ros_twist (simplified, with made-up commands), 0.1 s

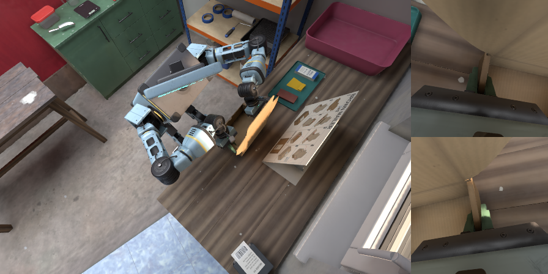R 549 -98 862, 55 -5 -83, -6 -100 2, 9. L 580 130 859, 53 -5 -85, -7 -100 2, 9. Base. Camera 728 -420 1841, -32 28 -91, 82 57 -12

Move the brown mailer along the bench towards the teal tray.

right_twist: {linear: {x: 0.000, y: 0.000, z: 0.000}, angular: {x: 0.00, y: 0.00, z: 0.00}}
right_gripper: {position: 0.007}
left_twist: {linear: {x: 0.000, y: 0.000, z: 0.000}, angular: {x: 0.00, y: 0.00, z: 0.00}}
left_gripper: {position: 0.007}
cmd_vel: {linear: {x: 0.028, y: 0.095}, angular: {z: -0.04}}
